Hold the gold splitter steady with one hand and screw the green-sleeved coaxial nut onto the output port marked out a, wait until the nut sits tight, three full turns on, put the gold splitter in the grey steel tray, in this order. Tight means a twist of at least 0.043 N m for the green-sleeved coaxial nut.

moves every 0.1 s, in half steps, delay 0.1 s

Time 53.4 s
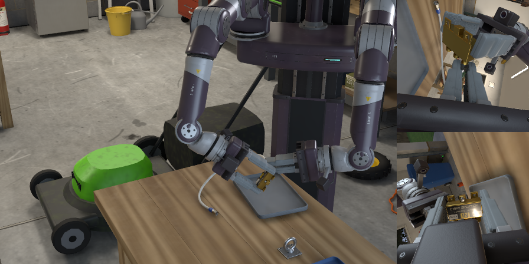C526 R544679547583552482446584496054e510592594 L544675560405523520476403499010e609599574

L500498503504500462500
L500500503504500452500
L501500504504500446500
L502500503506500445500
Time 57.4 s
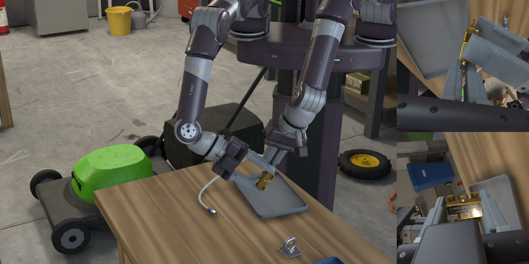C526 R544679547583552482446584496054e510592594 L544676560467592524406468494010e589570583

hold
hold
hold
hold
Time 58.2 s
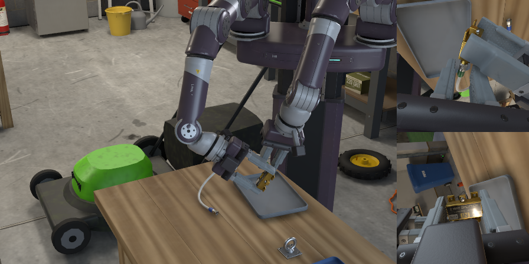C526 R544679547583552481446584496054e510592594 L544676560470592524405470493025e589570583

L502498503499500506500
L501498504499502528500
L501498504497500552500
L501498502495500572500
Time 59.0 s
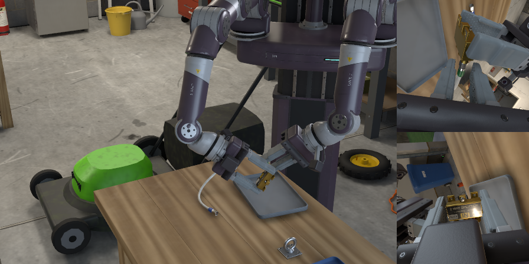C526 R544679547583552481446584496054e510592594 L543675561412543521455411497025e605588575

L504496499494498552475
L502496503497498530500
hold
hold
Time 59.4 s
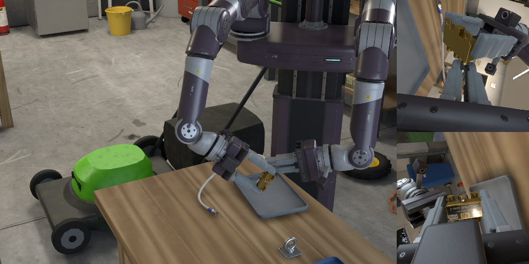C526 R544679547583552482446584496054e510592594 L544675560404522519478403499010e609599574

L501498502502500499500
L501498502502500486500
L501498502503500470500
L500498503504500456500
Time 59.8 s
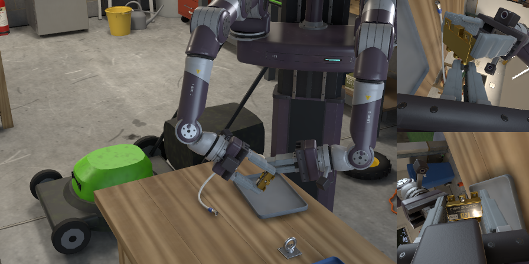C526 R544679547583552482446584496054e510592594 L544675560406528519471404499010e608594574

L501500504504500449500
L502500503506500445500
L502500503506500445500
L502500503506500445500
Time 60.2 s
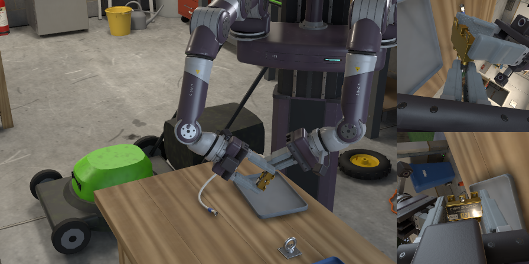C526 R544679547584552482447584496054e510592594 L544675560423561520437422496010e601577577

L502500503506500445500
L502500503507500447500
L502500503506500448500
L502500503504500459500
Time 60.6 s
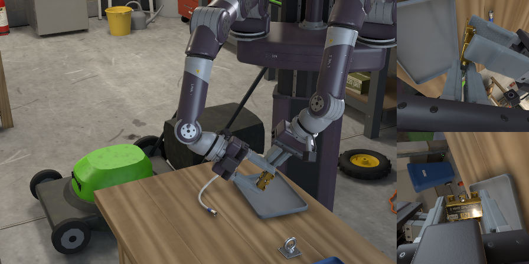C526 R544679547583552482446584496054e510592594 L544675560453585523412453494010e592570582

L503500500504500472515
L504500502502500486500
hold
hold
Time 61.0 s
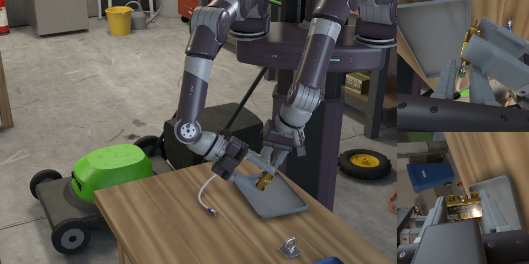C526 R544679547583552481446584496054e510592594 L544676560469592524405470494025e589570583

L501496502501500504500
L500496503499500526500
L499498506497500552500
L502500503496500574500
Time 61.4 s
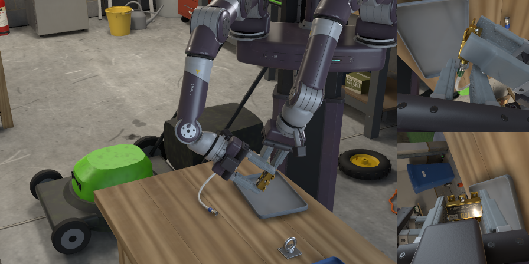C526 R544679547583552481446584496054e510592594 L543676561453585524412453494025e593570581

L502496499493498586500
L502494496492498592500
L502494496491496590500
L503496498493496576500
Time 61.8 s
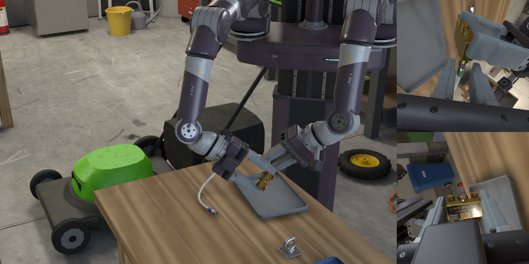C526 R544679547583552481446584496054e510592594 L543675561413544521455411497025e605587575

L504496499496498554475
L502498503497500530500
hold
L500498503501498504500
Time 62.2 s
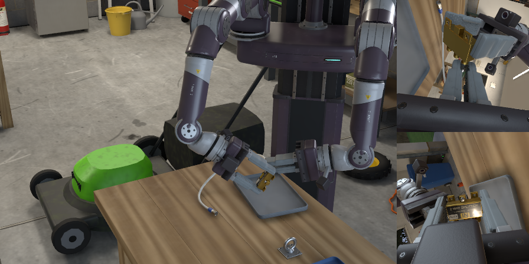C526 R544679547583553482446584496054e510592594 L544675560404522520478403500010e609599574

L501498502502498499500
L501498502501500484500
L501498502503500470500
L500498503504500456500
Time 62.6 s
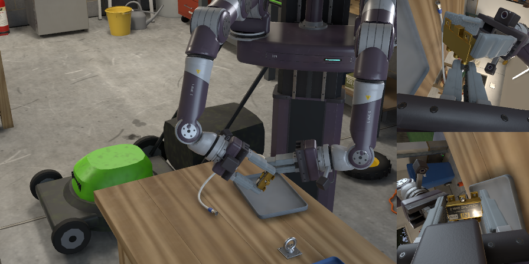C526 R544679547583552482446584496054e510592594 L544675560406528520471404499010e608594574

L500500503506500448500
L500500503504500446500
L502500503506500445500
L502500503506500445500
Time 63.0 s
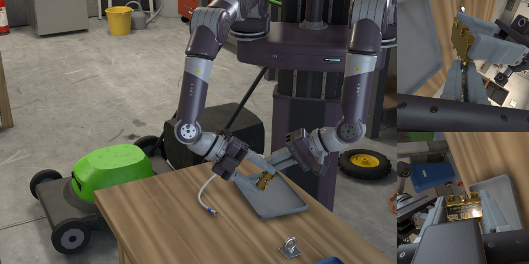C526 R544679547584552482447584496054e510592594 L544675560426564521434425496010e601577577

L502500503504502446500
L502500503506500445500
L502500503506500448500
L501500502504500459500
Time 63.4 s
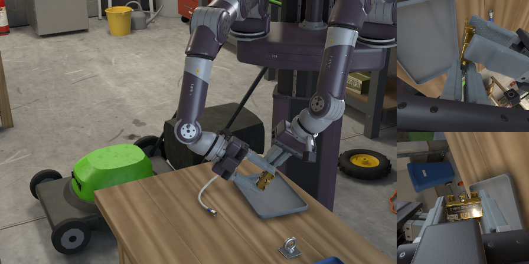C526 R544679547583552482446584496054e510592594 L544675560457587523410457494010e592570582

L503500500503500470500
L503500500502498486500
L502500503502498496500
L502498503
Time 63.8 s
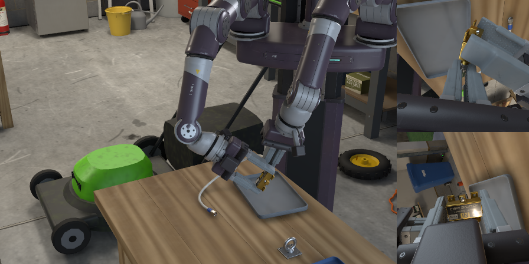C526 R544679547583553482446584496054e510592594 L544676560469592524405469494010e589570583

hold
L501498502500500500515
hold
hold
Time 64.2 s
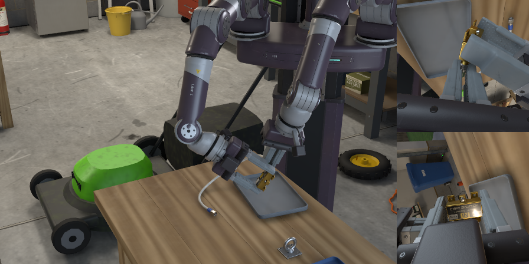C526 R544679547583552482446584496054e510592594 L544676560469592523405470494025e589570583

hold
L502498503501498504500
L501498504501500527500
L501496504497500552500
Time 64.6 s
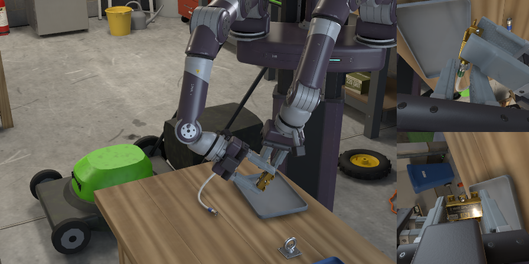C526 R544679547583552481446584496054e510592594 L544676561466591524406467493025e590570582

L502498503496500574500
L502496499493498586500
L499496496492498592500
L501494494491498590500
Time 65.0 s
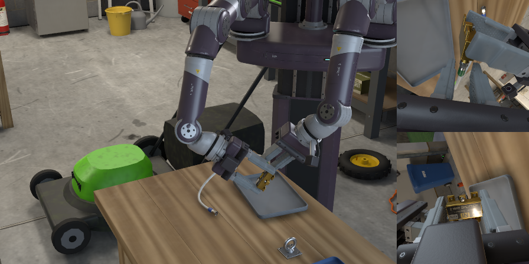C526 R544679547583552481446584496054e510592594 L543675561425562522435424496025e603581576

L503496498493496573500
L506496501496496554475
L502496503497498530500
L502498503500500513500
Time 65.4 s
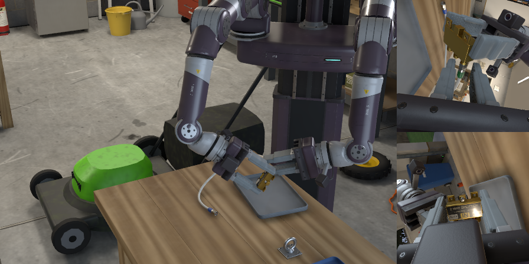C526 R544679547583552481446584496054e510592594 L544675560405524520475403499011e609599574

hold
L502498503500500500500
L500498503501500484500
L500498503503500468500
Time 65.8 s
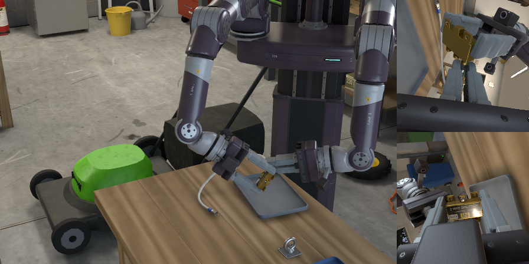C526 R544679547583552482446584496054e510592594 L544675560405523520477403499010e608597574

L500498503504500456500
L501500504504500449500
L502500503506500445500
L502500503506502445500
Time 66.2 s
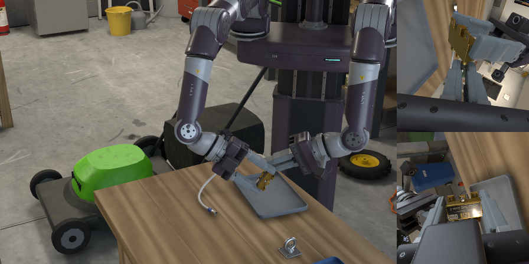C526 R544679547584552482447585496054e510592594 L544675560417552520446416497010e603581576

L502500503506502445500
L502500503506500445500
L502500503504500446500
L502500503506500448500
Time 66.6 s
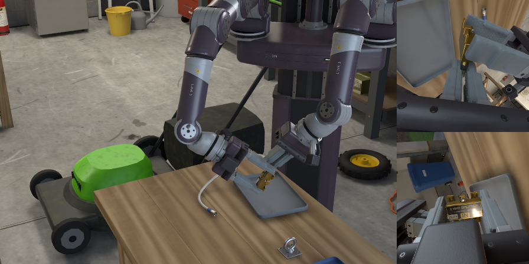C526 R544679547584552482447584496054e510592594 L544675560445580523417444495010e594571581

L503500500504498459500
L503500500503498470515
L503498500501498484500
hold
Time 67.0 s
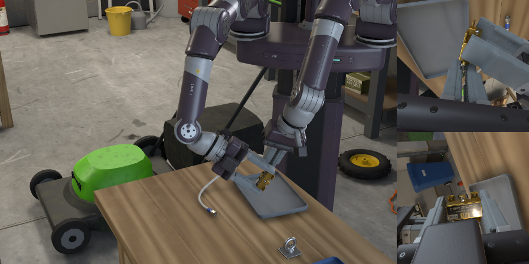C526 R544679547583552482446584496054e510592594 L544676560469592524405469493025e589570583

hold
L502498503501500504500
L501498504501502527500
L501498504497502552500
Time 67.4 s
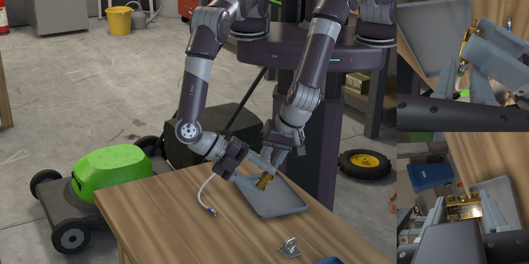C526 R544679547583552481446584496054e510592594 L544675561463589524407463494025e590570582

L501498502495500572500
L502496499493498586500
L500496497493496593500
L502494496492496592500
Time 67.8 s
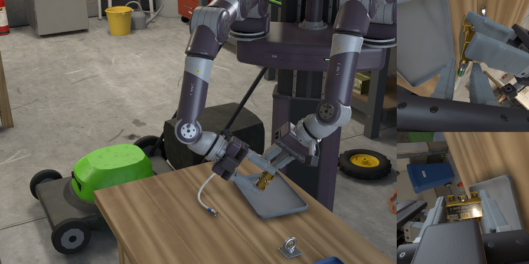C526 R544679547583552481446584496054e510592594 L543675561420556522442419496025e603581576

L503496498491496574500
L503496500494498552475
L501496502497498530500
L502498503
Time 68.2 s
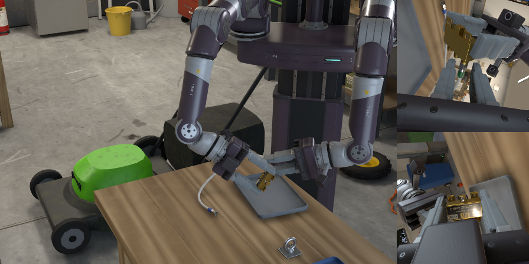C526 R544679547583552482446584496054e510592594 L544675560405522520477403499011e609599573

hold
L501498502500500497500
L501498502501500484500
L501498502503500470500
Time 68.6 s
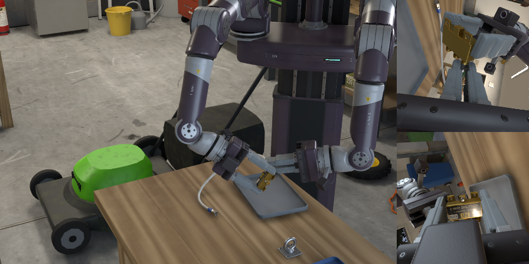C526 R544679547583552482446584496054e510592594 L544675560405526520474404499010e608597573

L501498502504500456500
L500500503506500448500
L502500503506500445500
L502500503506500445500
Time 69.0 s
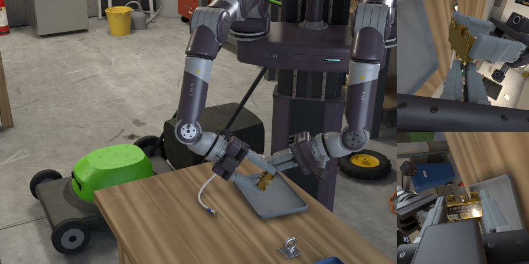C526 R544679547583552482447584496054e510592594 L544675560417553520446416497010e603581576

L502500503506500445500
L502500503504500446500
L502500503504500446500
L504500502506500448500
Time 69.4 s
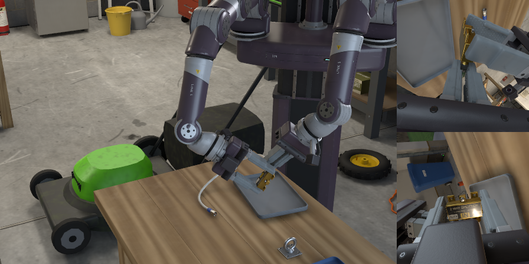C526 R544679547583552482446584496054e510592594 L544675560445580522417444495010e594570581

L503500500506500458500
L503500500504498472500
L503498500502498486500
hold
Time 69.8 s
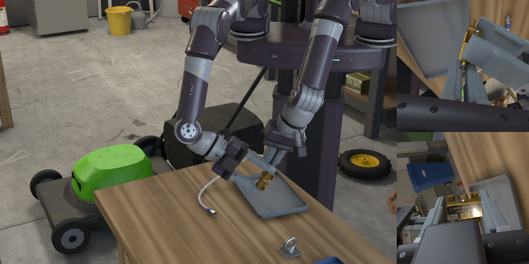C526 R544679547583552482446584496054e510592594 L544676560468592524405469494010e589570583

hold
hold
hold
L501498502500498500515
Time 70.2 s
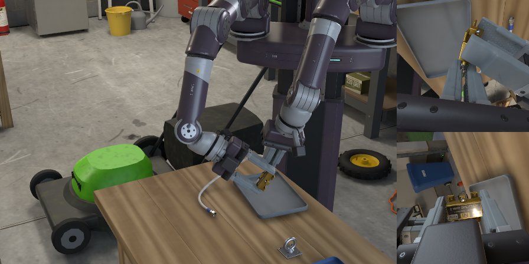C526 R544679547583552482446584496054e510592594 L544676560469592524405470494010e589570583

hold
L502498503
hold
L502498503501500504500
